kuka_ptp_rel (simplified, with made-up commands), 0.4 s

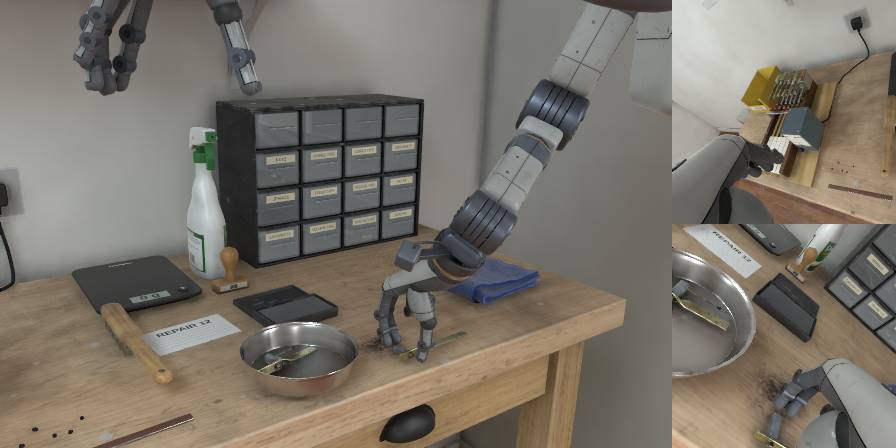R joints 22 10 -79 75 -9 -87 118, 342 -49 18, 0 0 -100, 75 -66 -1, 42, tips 15 18 124, 24 76 126, 6 76 126, -10 40 66, -21 40 59. L joints 54 53 -40 105 52 -84 36, 511 242 384, 0 0 -100, -100 0 0, 96, tips 15 12 123, 21 -106 124, 4 -106 125, -13 -107 122, -28 -104 102. Torso joints 845. Camera 280 721 414, 20 -94 -28, -98 -21 1

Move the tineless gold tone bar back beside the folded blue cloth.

R: PTP_REL {A1 -0.05, A2 -0.09, A3 -0.04, A4 -0.23, A5 -0.06, A6 0.13, A7 0.08}
R: GRIP(31.2)
R: SET_thumb({thumb_x -0.2, thumb_y 5.0, thumb_z -0.1})
R: SET_index({index_x -0.4, index_y -7.0, index_z 0.0})
R: SET_middle({middle_x 0.4, middle_y -6.0, middle_z 0.0})
